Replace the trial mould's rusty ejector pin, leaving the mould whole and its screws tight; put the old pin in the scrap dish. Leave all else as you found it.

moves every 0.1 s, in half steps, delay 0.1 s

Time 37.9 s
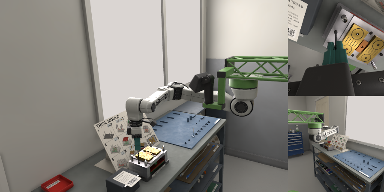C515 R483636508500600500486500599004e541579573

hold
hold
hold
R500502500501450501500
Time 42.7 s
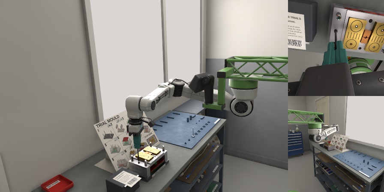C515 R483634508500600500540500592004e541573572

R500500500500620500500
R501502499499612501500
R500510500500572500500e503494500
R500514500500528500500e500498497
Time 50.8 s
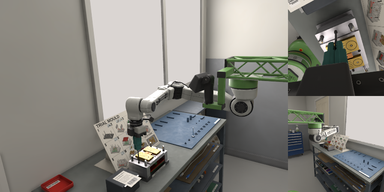C515 R483636508500600500427500568004e541578573

R500502500500378500500
R500502500500378500500e499514501
R500502500500378500500
R500502500500378500500e500512503
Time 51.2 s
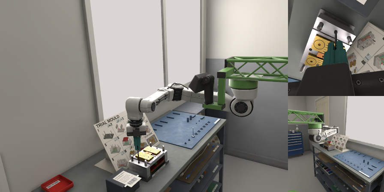C515 R483636508500600500401500487004e540581573

R500502500500378500500
R500502500500378500500e499510499
R501502501500378500500
R501502501500378500500e500512503
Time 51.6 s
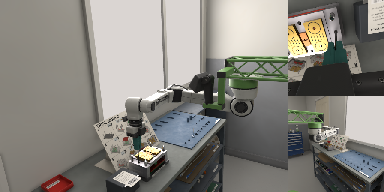C515 R483636508501600499448500415004e540583573

R500502500500378500500
R500502500500378500500e499506499
R500502500500380500500
R501502501500388500500
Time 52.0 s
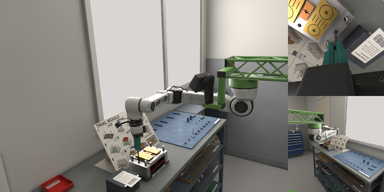C515 R483635508501600500533499406004e540585573

R501502501500428500500e499502499
R501502501500472500500
hold
hold
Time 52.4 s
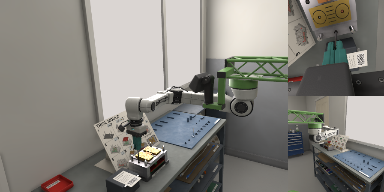C515 R483635508500600499577499436004e540586573

R500494500
R500486500500508500500
R500484500500550500500
R500490500500594500500e501488501
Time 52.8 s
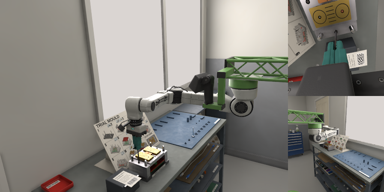C515 R483634508501600499576499435004e540585573

R500496500501616499500e501486499
R501498501500620500500
R501500499500622500500e503492503
R500498500500622500500
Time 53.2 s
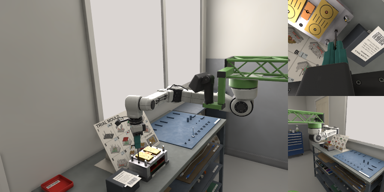C515 R483633508500600500510500400004e540583573

R500498500500620500500e501484499
R501500501500620500500
R500498500500622500500e503484500
R500498500500622500500
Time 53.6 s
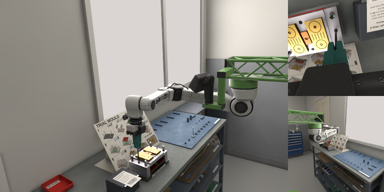C515 R483633508500600499429500429004e540581573

R500498500500620500500e501480496
R501500499500620500500
R501498499500622500500e503482497
R501500501500622500500
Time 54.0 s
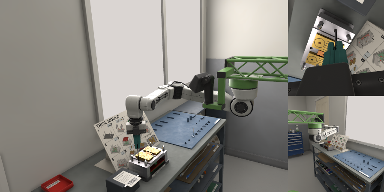C515 R483633508500600500400500510004e541577573

R500498500500620500500e503482497
R500498500499620499500
R501498499500622500500e504478496
R501500501500622500500
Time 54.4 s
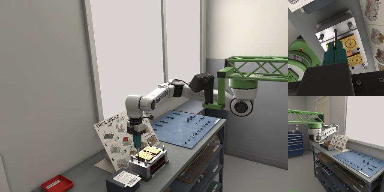C515 R483633508500600500444500583004e541574572

R501498499500620500500e506474494
R500500500499620501500
R500500500500622500500e506478494
R500500500500622500500
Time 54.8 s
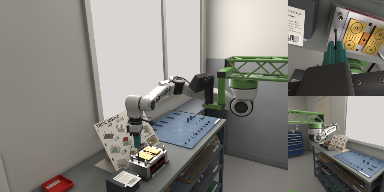C515 R483633508500600500529500596004e542569571

R501500499500622500500e505474491
R501502499499612501500
R500508500500572500500
R500514500500528500500
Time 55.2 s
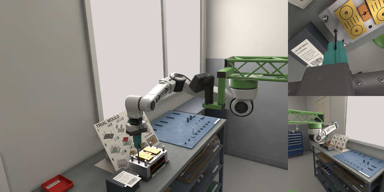C515 R483634508500600500592500540004e543565569

R500512500
hold
hold
R500502500500450500500e499506501
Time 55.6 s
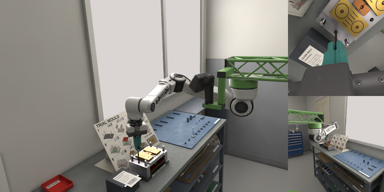C515 R483635508500600500596500528004e543565569

R501502501500402500500
R501502501500380500500e495524509
R501502501500378500500
R500502500500376500500e496524507
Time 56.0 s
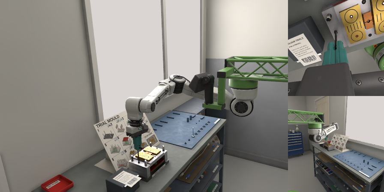C515 R483635508500600500567500574004e542568570

R500502500500376500500
R500502500500376500500e496522504
R501502501500378500500
R501502501500378500500e497520506
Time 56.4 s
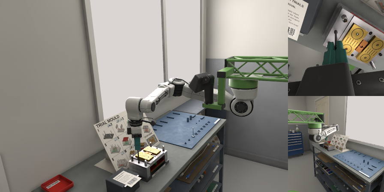C515 R483635508500600500485500599004e542573572

R500502500500376500500
R500502500500376500500e499518504
R500502500500376500500
R500502500500378500500e499512501
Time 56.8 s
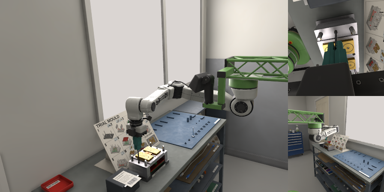C515 R483635508500600500414500551004e541577573

R500502500500378500500
R500502500500376500500
R501502501500376500500e497512500
R501502501500376500500
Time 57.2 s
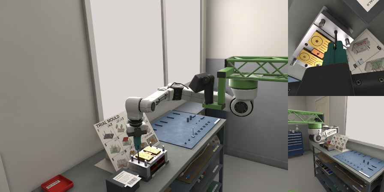C515 R483635508500600500406500466004e540580573

R501502501500376500500
R500502500500378500500e500514503
R500502500500378500500
R500502500500378500500e499508499
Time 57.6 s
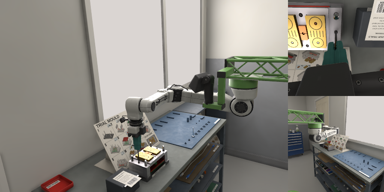C515 R483635508500600500467500406004e540583573

R500502500500378500500
R501502501500376500500e499506499
R501502501500384500500
R501502501500426500500
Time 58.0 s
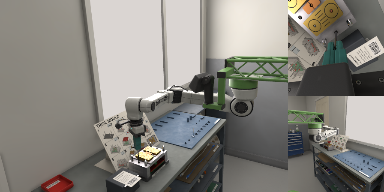C515 R483635508500600500552500415004e540584573

hold
R500502500500494500500
hold
hold
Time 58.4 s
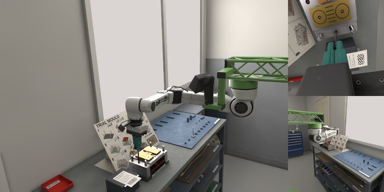C515 R483635508500600500577500436004e540585573

R501494501
R501486501500508500500
R500484500500550500500e500482497
R500490500501594499500e501486499
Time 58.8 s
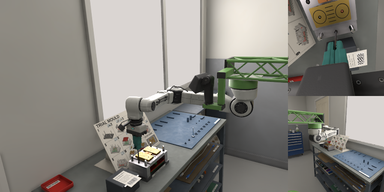C515 R483634508500600500576500435004e540585573

R500496500500616500500e501490501
R500498500500620500500
R500498500500620500500e501484499
R500498500500620500500
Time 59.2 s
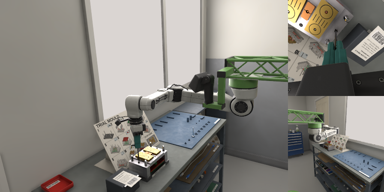C515 R483633508500600500509500400004e540583573

R501498501500620500500e503482500
R500500500500622500500
R500498500500622500500e503484500
R501500499500620500500
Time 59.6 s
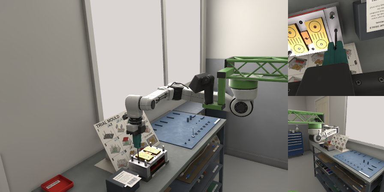C515 R483633508500600500429500429004e541579573

R501498501500620500500e503484500
R501500501500622500500
R500498500500622500500e503480497
R501500499500620500500
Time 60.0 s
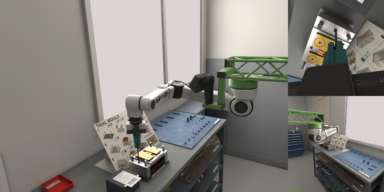C515 R483633509500600500401500510004e541576573

R501498499500620500500e504478496
R500500500500622500500
R500498500500622500500e504480496
R500498500500622500500e506478497
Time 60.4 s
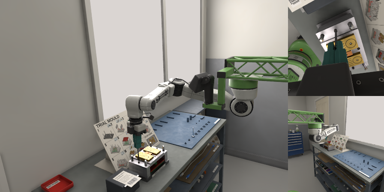C515 R483633508500600500445500583004e542572572

R501498499500620500500e506474494
R500500500500620500500
R500500500499622501500e507472493
R500500500500622500500
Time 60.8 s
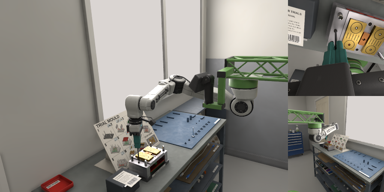C515 R483633508500600501529499596004e542568570

R501498499500620500500e505474489
R501502499500612500500
R501510501499572501500
R500516500499528501500
